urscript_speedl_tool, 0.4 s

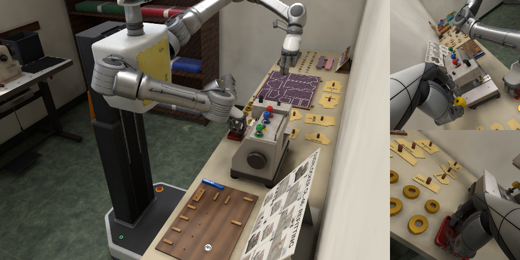R 164 871 1293, 1 100 -1, 90 -1 -43, 21, tips 15 31 133, 26 70 136, 7 67 134, -11 46 61. L 360 567 1289, 0 100 0, 32 0 95, 13, tips 16 -35 134, 26 -67 135, 7 -61 135, -11 -47 60. Base. Camera 894, -2 55 83, 100 4 0

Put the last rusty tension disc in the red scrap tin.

speedl(in_tool([-0.001, -0.001, -0.049, 0.00, 0.00, 0.00]), a=5) # right
rq_move(162) # right
set_thumb([0.000, -0.006, 0.002]) # right
set_index([0.000, 0.000, 0.000]) # right
set_middle([-0.002, 0.003, 0.000]) # right
set_ring([0.000, 0.000, 0.000]) # right
speedl(in_tool([0.000, 0.000, 0.000, 0.00, 0.00, 0.00]), a=5) # left
rq_move(255) # left
set_thumb([0.000, 0.000, 0.000]) # left
set_index([0.000, 0.000, 0.000]) # left
set_middle([0.000, 0.000, 0.000]) # left
set_ring([0.000, 0.000, 0.000]) # left
set_base([0.000, 0.000, 0.000])
